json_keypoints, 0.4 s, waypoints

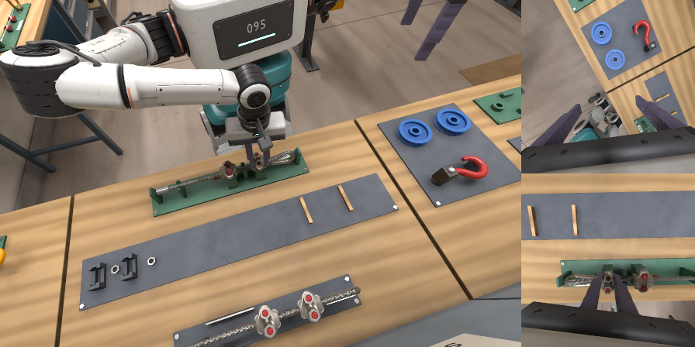R 357 -101 89, 0 0 -100, -30 -95 0, 27. L 326 327 300, 0 0 -100, 88 -47 0, 128. Base. Camera 683 -216 646, -46 16 -87, 42 91 -5
{"right": {"points": [356.7, -101.0, 208.9, 363.6, -79.1, 88.8, 349.5, -123.6, 89.0]}, "left": {"points": [326.6, 327.5, 419.8, 391.6, 292.1, 299.9, 261.2, 362.1, 299.8]}, "base": [0.0, 0.0, 0.000]}

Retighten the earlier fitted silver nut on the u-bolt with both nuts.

{"right": {"points": [353.6, -100.9, 214.9, 359.8, -74.9, 94.8, 346.9, -127.7, 95.0]}, "left": {"points": [326.8, 327.4, 419.7, 391.8, 291.9, 299.7, 261.3, 361.9, 299.7]}}
